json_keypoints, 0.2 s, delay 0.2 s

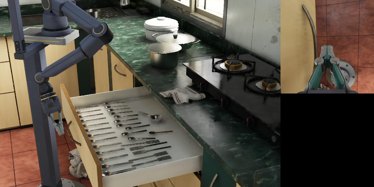R 251 -318 70, 39 -24 -89, -79 -58 -19, 0. Camera 942 -1548 837, -25 88 -41, 96 27 -2
{"arm": {"points": [204.1, -288.8, 176.6, 258.6, -312.4, 71.9, 242.8, -324.0, 68.2]}}

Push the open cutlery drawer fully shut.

{"arm": {"points": [207.3, -287.0, 167.6, 261.5, -311.0, 62.8, 245.6, -322.7, 59.2]}}
